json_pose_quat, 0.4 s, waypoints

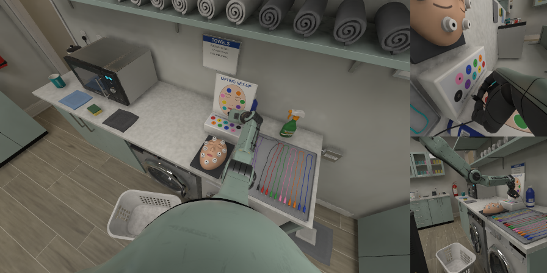R 862 -125 123, 64 -34 -69, 35 93 -14, 0, tips 22 43 128, 26 67 130, 8 54 78, -13 51 69. Base. Camera 104 9 911, 60 7 -80, 11 -99 0
{"arm": {"position": [0.862, -0.125, 0.123], "rotation": [0.372, 0.139, 0.908, -0.132], "gripper": 0.000, "thumb": [0.022, 0.043, 0.128], "index": [0.026, 0.067, 0.130], "middle": [0.008, 0.054, 0.078], "ring": [-0.013, 0.051, 0.069]}, "base": [0.000, 0.000, 0.000]}

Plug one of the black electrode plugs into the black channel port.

{"arm": {"position": [0.868, -0.139, 0.111], "rotation": [0.454, 0.163, 0.873, -0.066], "thumb": [0.025, 0.063, 0.117], "index": [0.029, 0.048, 0.118], "middle": [0.008, 0.053, 0.076], "ring": [-0.013, 0.051, 0.068]}}
